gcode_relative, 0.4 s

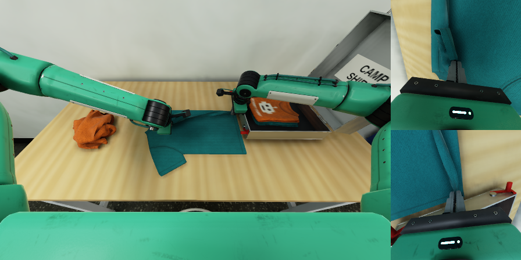R 627 -191 28, 34 -1 -94, 94 1 34, 4. L 542 121 33, 57 1 -82, -82 -1 -57, 2. Base. Head 0 50. Camera 132 0 480, 64 0 -77, 0 -100 0

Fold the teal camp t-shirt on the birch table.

T1 G91 G1 X-0.3 Y-0.1 Z-0.7 A0.0 B-0.2 C-0.1 S1.0
T2 G91 G1 X-2.0 Y-0.3 Z-3.4 A0.0 B-0.5 C0.0 S0.2
